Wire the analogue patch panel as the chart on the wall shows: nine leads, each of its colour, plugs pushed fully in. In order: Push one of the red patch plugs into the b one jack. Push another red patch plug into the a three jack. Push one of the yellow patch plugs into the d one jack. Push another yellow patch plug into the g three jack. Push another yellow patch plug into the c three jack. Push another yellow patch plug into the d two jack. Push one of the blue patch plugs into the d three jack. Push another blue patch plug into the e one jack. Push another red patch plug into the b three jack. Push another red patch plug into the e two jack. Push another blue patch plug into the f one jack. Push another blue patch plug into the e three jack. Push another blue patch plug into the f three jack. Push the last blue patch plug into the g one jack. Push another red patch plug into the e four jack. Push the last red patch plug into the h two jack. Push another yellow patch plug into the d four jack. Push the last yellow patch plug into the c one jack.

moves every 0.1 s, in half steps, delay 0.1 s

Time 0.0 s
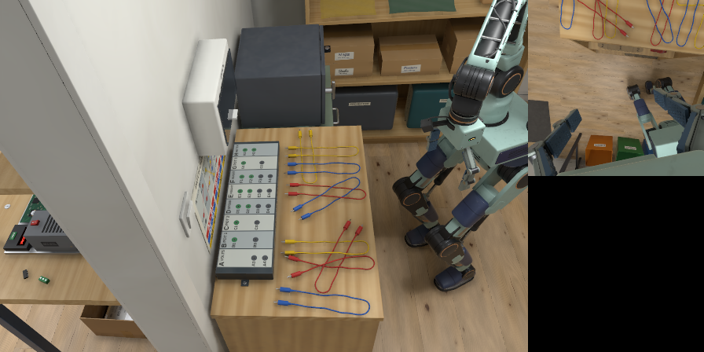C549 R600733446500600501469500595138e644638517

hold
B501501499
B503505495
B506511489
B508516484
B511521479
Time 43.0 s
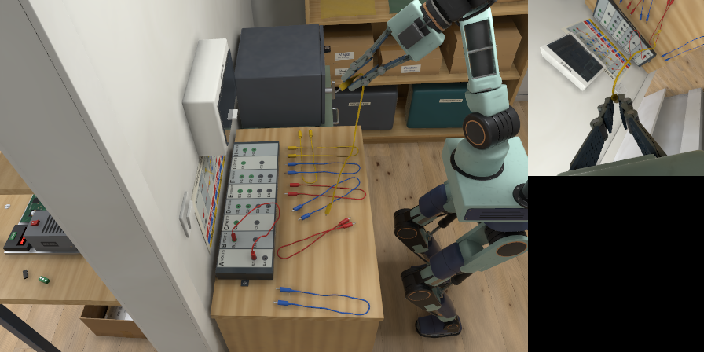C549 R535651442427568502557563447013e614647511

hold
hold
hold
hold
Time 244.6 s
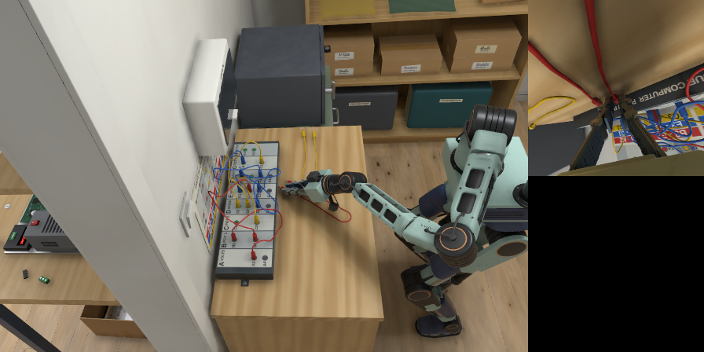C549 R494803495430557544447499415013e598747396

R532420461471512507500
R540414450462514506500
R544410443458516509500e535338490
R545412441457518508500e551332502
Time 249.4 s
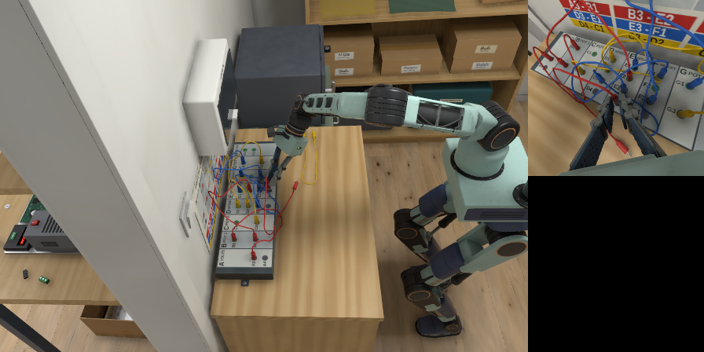C549 R480789494454582467442500582013e557686456

R500506500
R500508500
R500512500
R502516501
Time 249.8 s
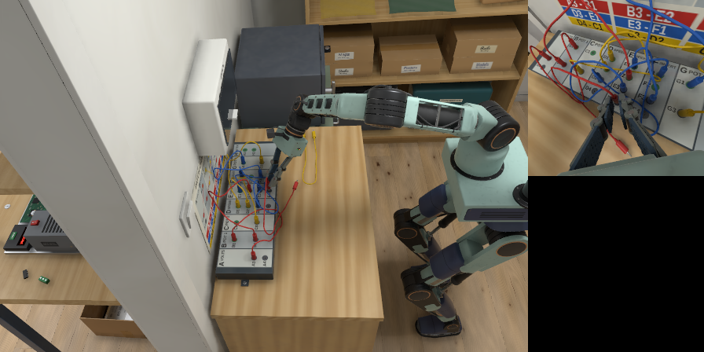C549 R480790494454582467442500582013e557687456

R502522501
R501526503
R502526504
R503530502502500497500
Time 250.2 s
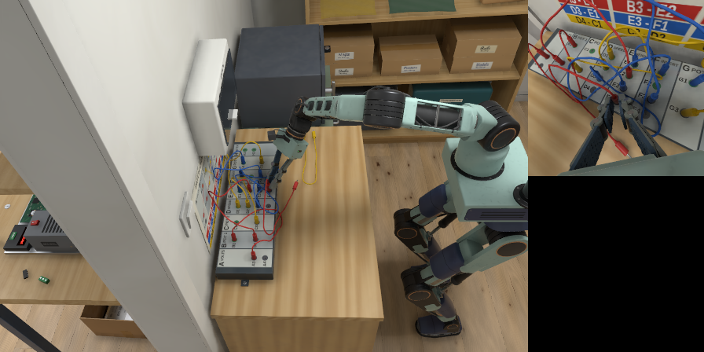C549 R480793494453581466442501582013e556689457

R503528502
R503520502
R502512501
R500504500
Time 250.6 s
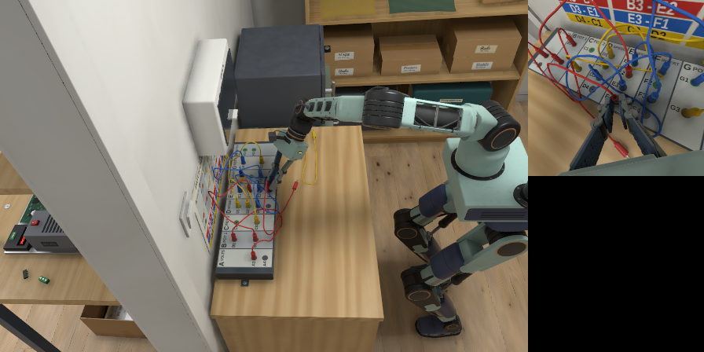C549 R480794494453581466442500582013e556689457

R500502500502500497500
hold
hold
R500502500501500498515
R502498501
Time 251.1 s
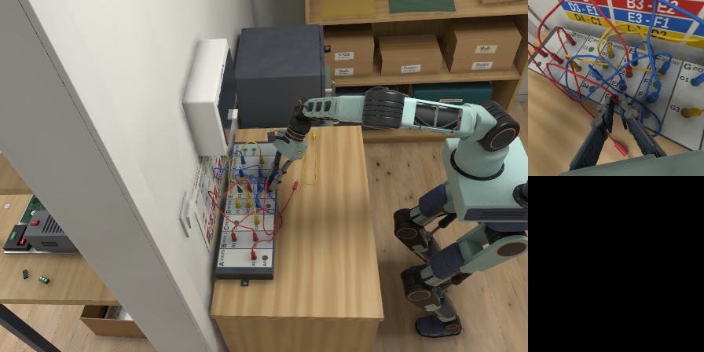C549 R480794494454582467442501582014e556689457

R506478506500500500500e506488494
R514452512502500501500e514472493
R523432515507498500500e528456487
R531426518515496495500e535452475
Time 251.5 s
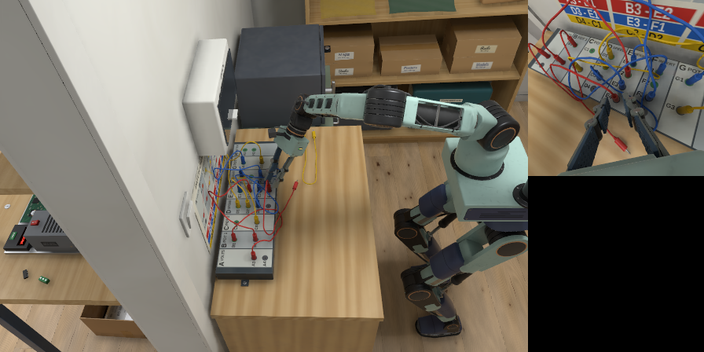C549 R483785496454583469442498581028e559683455

R528456511532492487500
R523492505548488481500
R519516500553484477500
R521520501554482476500
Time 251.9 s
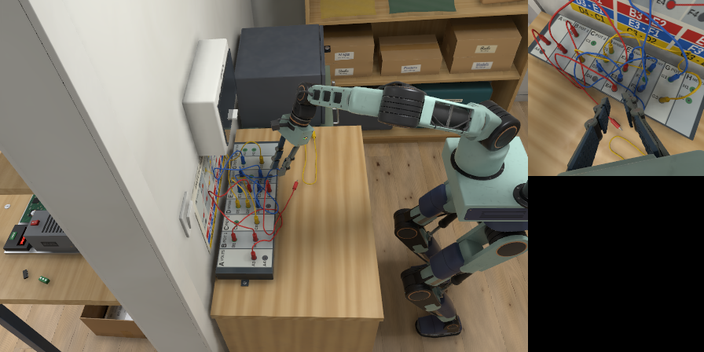C549 R488779498464592488436485575028e565682441

R521524501554482473500e513566411
R519526500553484470500
R519528500551484466500
R521528501549484465500
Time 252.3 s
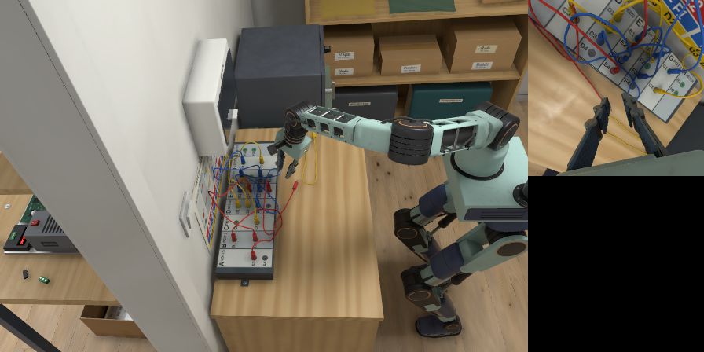C549 R492784498484596522423474558028e567697424

R519528503546484463500
R516526501544484462500
R515524503540486461500
R514526500535488461500
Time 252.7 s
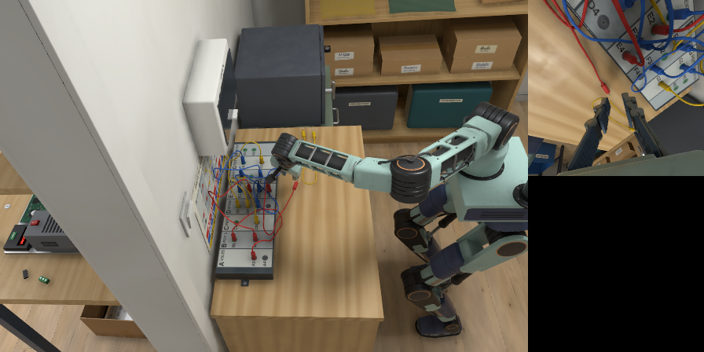C549 R497790498508583555409484538028e567717418

R511526502530492465500
R506528502524494470500
R503532499515496481500
R500534500505498492500
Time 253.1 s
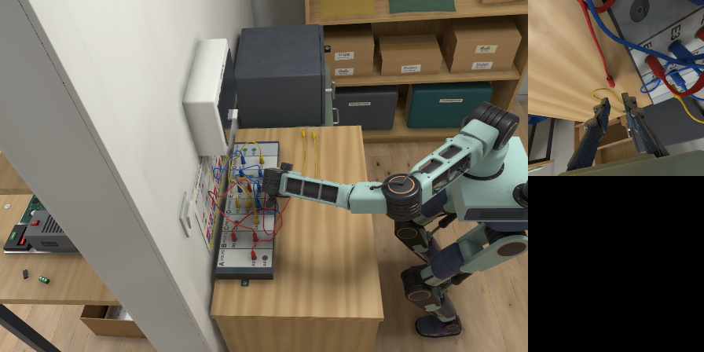C549 R498796498522569569405498532028e564732420

R500522500
R500508500500500500500
hold
hold
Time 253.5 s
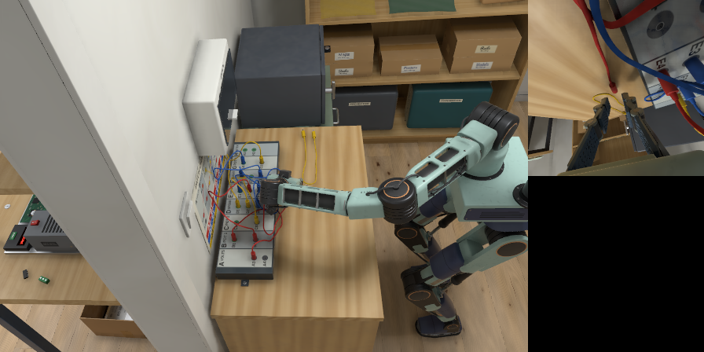C549 R498799498522568570405499532028e564734421

R498514499
R498528496
R498530499500502500500
R500522500
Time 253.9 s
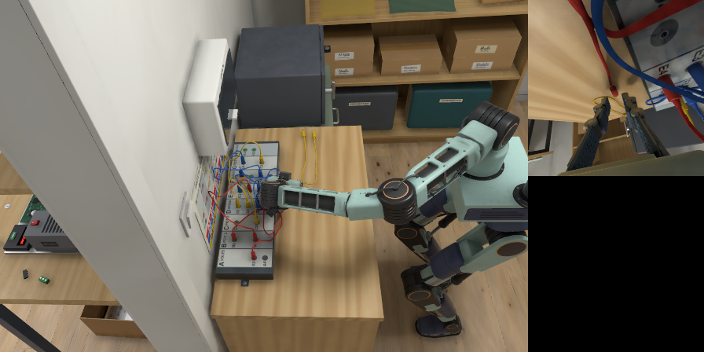C549 R498803498523568570405499532028e563736422

R500516500
R498508499
hold
hold
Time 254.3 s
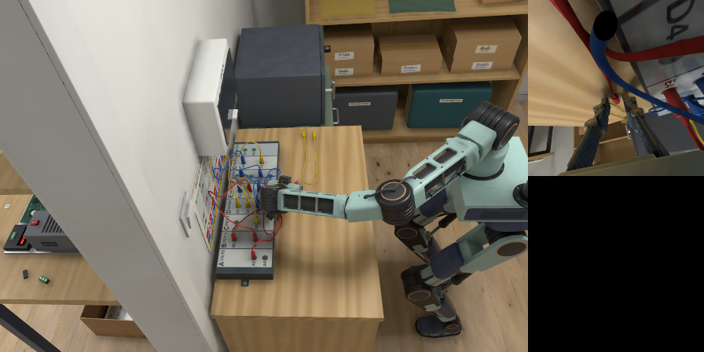C549 R497806498523568570405498532028e563737423

R500500500500500500472
hold
hold
hold
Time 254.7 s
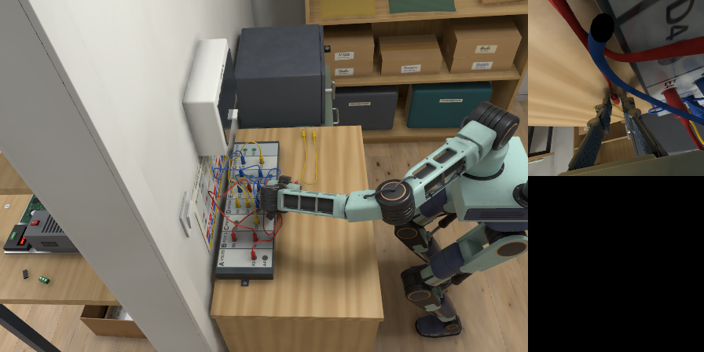C549 R497806498523568570405498532013e563737423

hold
hold
hold
hold
R504478498
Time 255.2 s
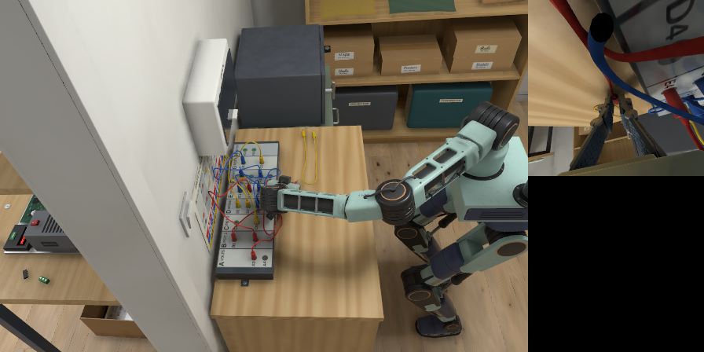C549 R497806498523568570405498532013e563737423

R509452497499500502500
R520428494494502513500
R534416496492506523500
R544408495488508530500
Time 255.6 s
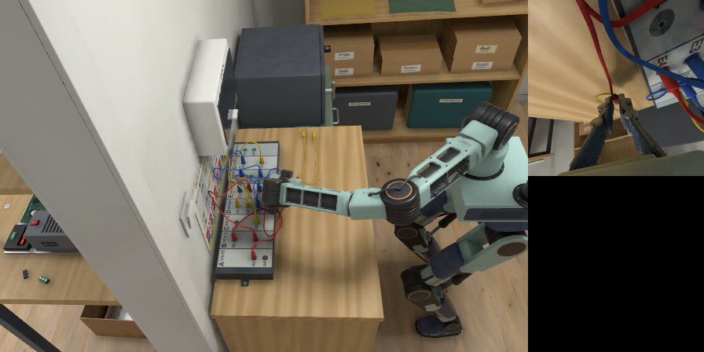C549 R502792497517573567406491534013e569726414

R547404497485508533500
R548402503483510537500
R545402508480512537500
R538402515477516540500
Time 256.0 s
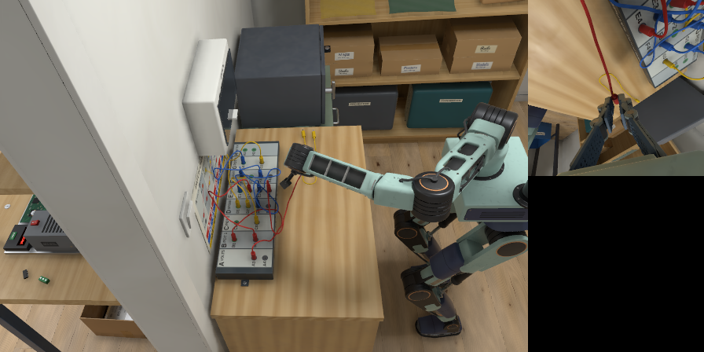C549 R512770497499583555415470543013e583704406

R529408521473518542500
R513422532468518541500
R494436542464518541500
R473460552462518540500
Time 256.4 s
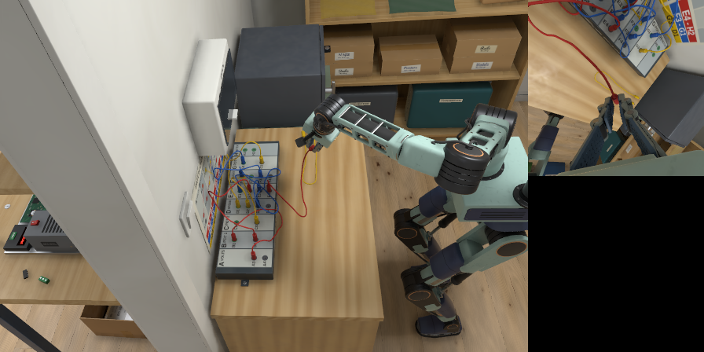C549 R515753504477590536433458562013e589681413

R455482559460518539500
R437502564461518534500
R425518568461516530500
R419532566463514528500
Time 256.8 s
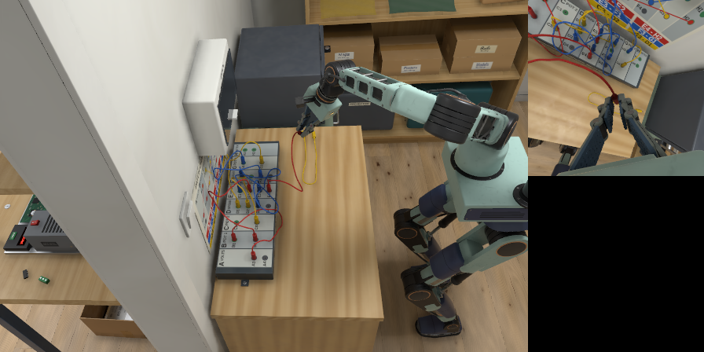C549 R505752516459590517451463579013e579668437

R418538563465512525500
R418546559467512521500
R417554558469510518500
R419560555470510516500e433564602
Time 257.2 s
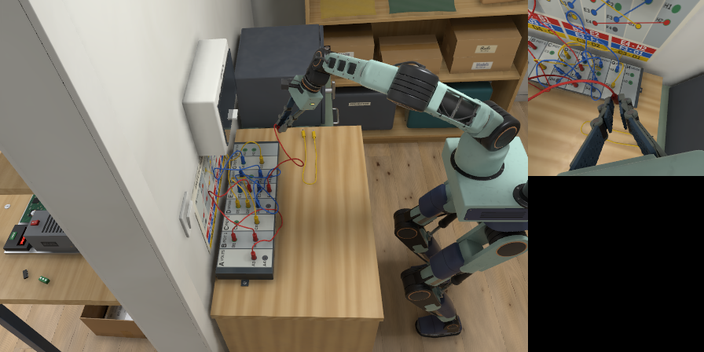C549 R485762531445583497465480592013e564673461

R421562551469508515500e442572600
R431566543470508514500e454574596
R444566535475506512500
R457566522486504507500
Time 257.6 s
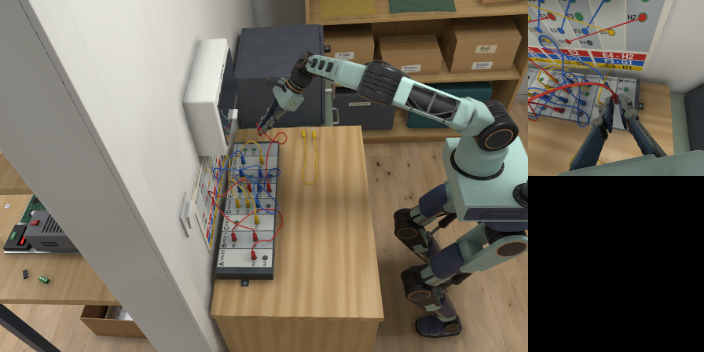C549 R471775541436575483472497596013e554689482

R471564512493502503500
R486554503
R496542499
R501524498
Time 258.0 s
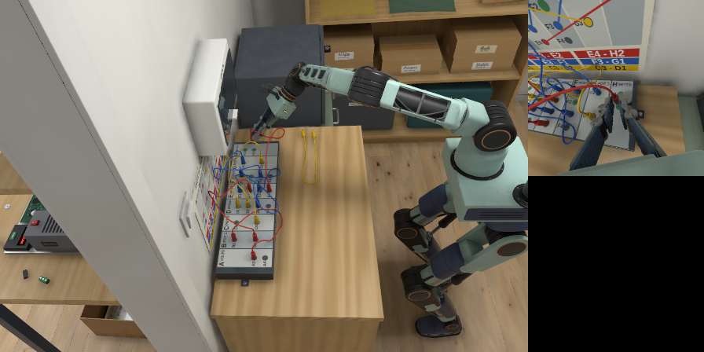C549 R467786543435574482472500596013e551697487

hold
hold
hold
hold
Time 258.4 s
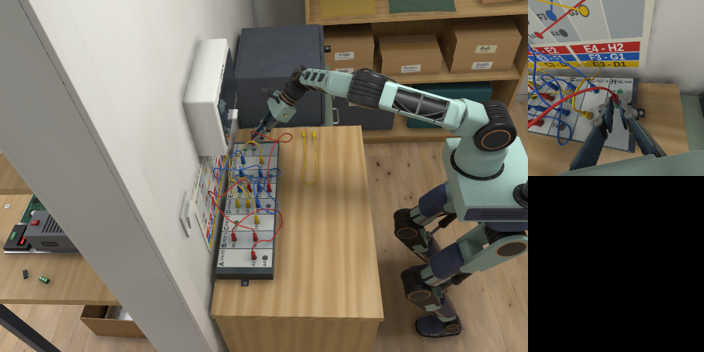C549 R467787543435574482472500596013e551697487

R498506499
R499510497
R499510497
R500506500
